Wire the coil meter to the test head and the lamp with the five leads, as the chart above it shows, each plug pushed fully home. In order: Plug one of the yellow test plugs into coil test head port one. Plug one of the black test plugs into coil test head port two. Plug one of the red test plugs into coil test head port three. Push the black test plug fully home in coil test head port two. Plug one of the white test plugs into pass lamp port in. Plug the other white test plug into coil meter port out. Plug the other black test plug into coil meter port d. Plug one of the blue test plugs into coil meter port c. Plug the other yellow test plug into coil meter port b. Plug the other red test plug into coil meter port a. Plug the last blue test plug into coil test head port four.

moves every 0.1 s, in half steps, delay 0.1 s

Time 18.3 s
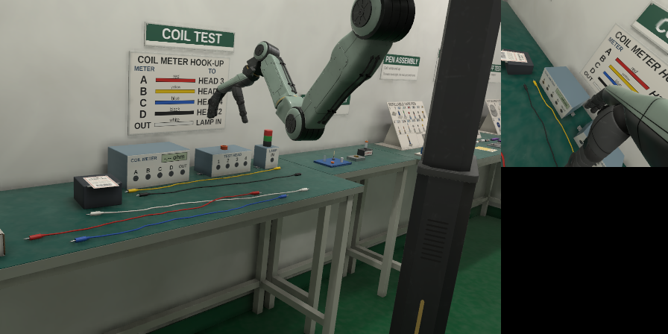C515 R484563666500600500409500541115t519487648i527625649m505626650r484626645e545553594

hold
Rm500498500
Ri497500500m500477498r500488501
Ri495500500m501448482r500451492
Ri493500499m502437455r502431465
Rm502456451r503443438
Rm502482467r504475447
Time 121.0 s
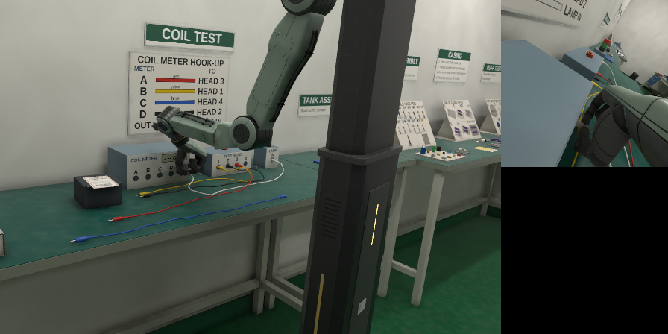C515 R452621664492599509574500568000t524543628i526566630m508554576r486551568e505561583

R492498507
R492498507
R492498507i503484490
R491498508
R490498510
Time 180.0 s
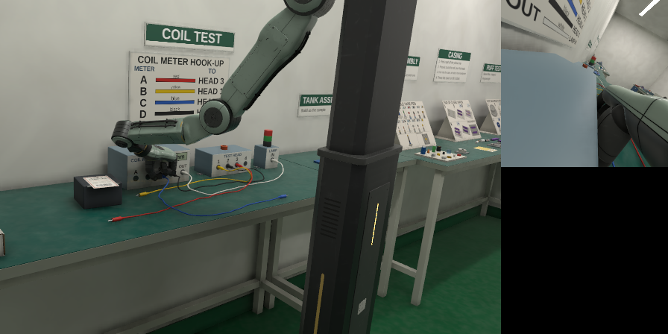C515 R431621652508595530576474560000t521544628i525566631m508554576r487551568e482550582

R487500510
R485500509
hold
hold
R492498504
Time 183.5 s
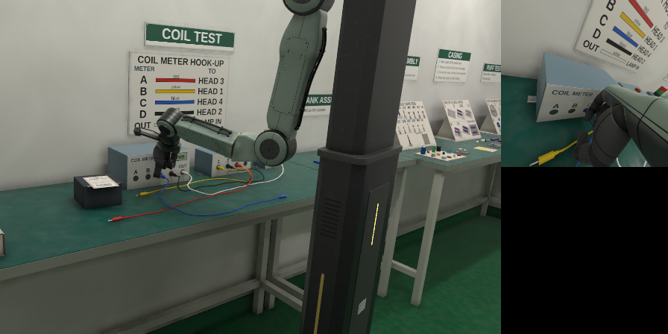C515 R429614635483598508493491599012t522534628i523579630m508552589r487549580e523567566

R496502486494466498500
R497502485494464498500
R496502486494464498500
R496504486494468498500
R496512489496474499500
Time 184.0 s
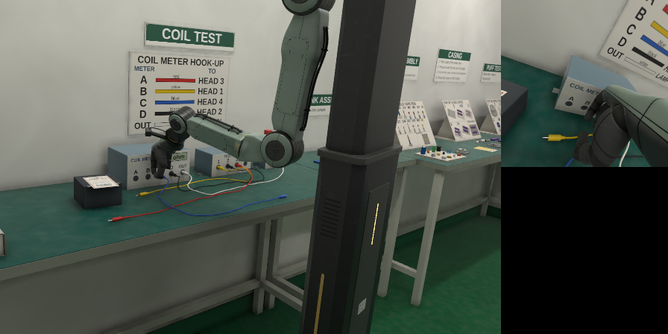C515 R427614631485599497460497592012t522534628i523579630m508552589r487549580e527567565

R496520492496478499500
R498524493498486499500
R500522497
R501516498
R500510500
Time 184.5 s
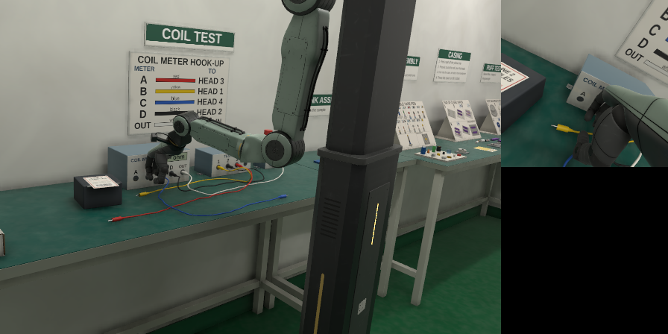C515 R427619629487599492445500584012t522534628i523579630m508552589r487549580e528567565

hold
hold
R500500500
hold
R498502499
R483510489501502496500
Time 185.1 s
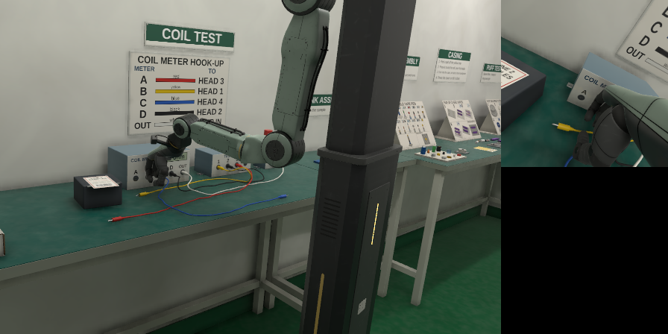C515 R427621629487599492446500584012t522534628i523579630m508552589r487549580e528567565

R471520479503504493500
R469530478505504494500
R477536484504504495500
R488530493
R498520499
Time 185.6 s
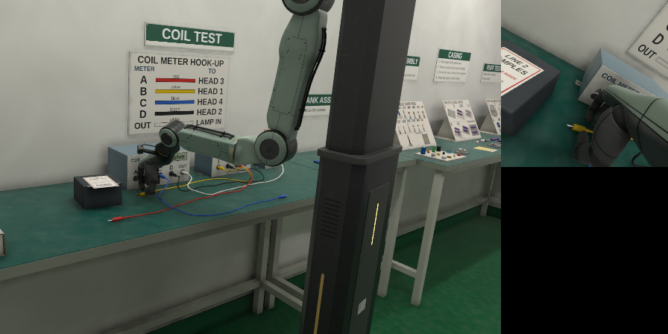C515 R420628624492600495448500586012t522534628i523579630m508552589r487549580e523566567

R501512498
hold
R500500500
Rt500501500i500499500
Rt500504500i500496500
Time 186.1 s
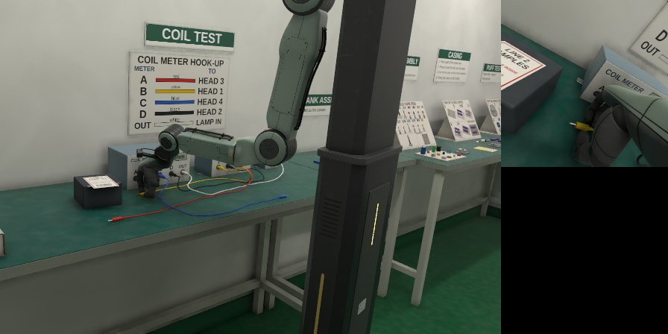C515 R420630624491600495448500586012t522534628i523579630m508552589r487549580e522566567

hold
Rt500503500i500496500
Rt500502500i500495500
hold
Rt500502500i501495500
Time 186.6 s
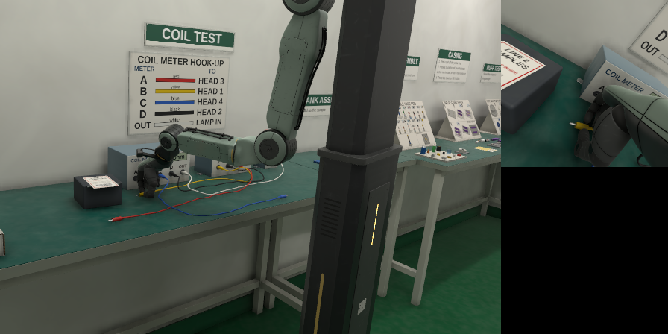C515 R421630624491599495448500586004t522539628i524572630m508552589r487549580e522566567

Rt500502500i501495500
Rt500503500i501495500
Rt500499500i499500500
Rt501505497i501495497m500500499r500500498
Rt501512494i502489493m500500496r500500496
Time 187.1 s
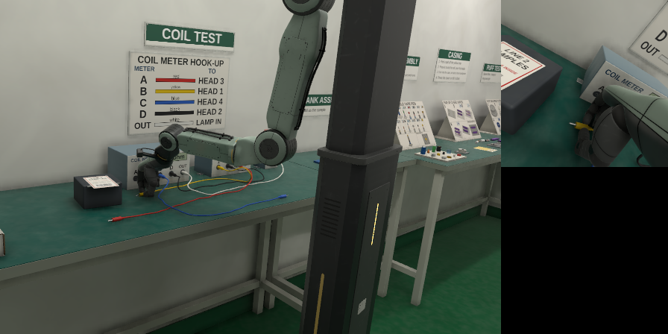C515 R421630624491599495448500586001t522540629i524568631m508552589r487549580e522566567

Rt502517492i503485491
Rt502515493m500500496r500500496
Rt502515493i503484492m500500496r500500497
Ri502484491m500500496r500500497
Rm500500496r500501497
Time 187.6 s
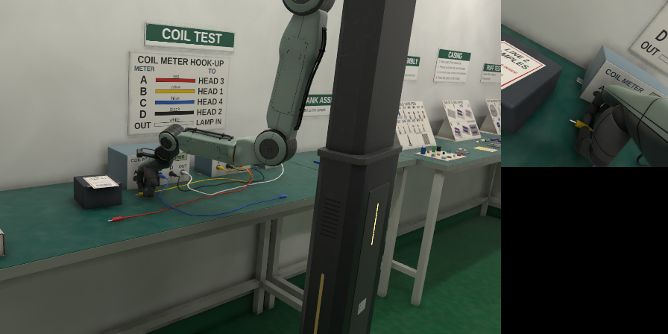C515 R421630624491599495448500586000t523543628i525566630m508552583r487549574e522566567

Rm500500496r500501497
hold
Rm500501497r500501497
hold
hold
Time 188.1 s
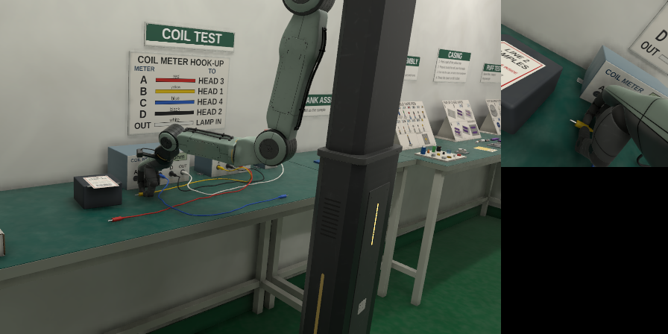C515 R421630624491599495448500586000t523543628i525566630m508553577r487550569e522566567

R500498500m500501499r499501499
R500494500
R500490500
R500486500
R500484500
R500480500
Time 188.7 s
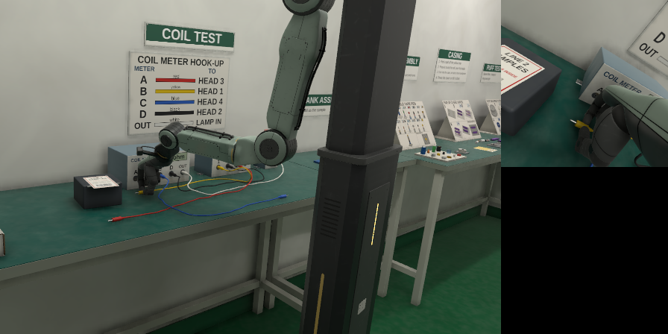C515 R421628624491599495448500586000t523543628i525566630m508554576r486552568e523566567

R500476500
R500474500
R500476500
R500486500
hold
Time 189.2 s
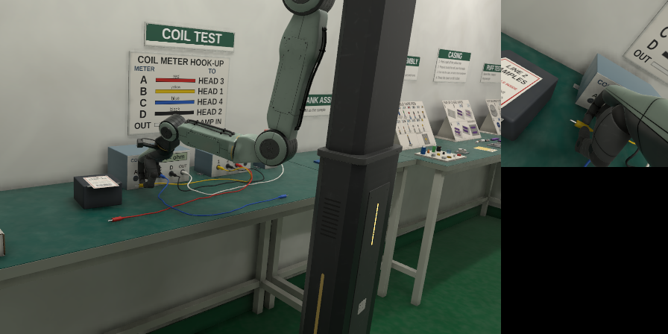C515 R421622624491599495448500586000t523543628i525566630m508554576r486552568e523566567

hold
hold
R503486500498506499500
R507474501498514499500
R510478500500524500500
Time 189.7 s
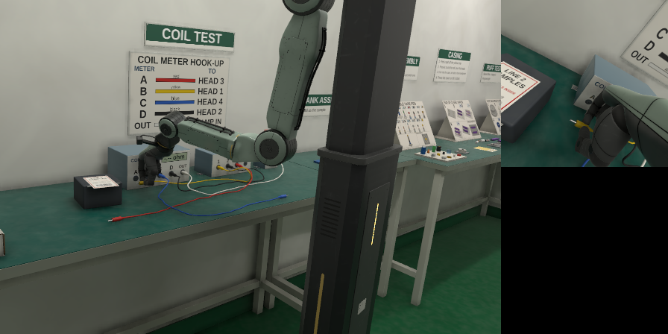C515 R421619624491599495451501587000t523543628i525566630m508554576r486552568e523566567

R514490498498530499500
R514496498498534499500
R514496498498536499500
R517496498498536496500
R516496500498536496500
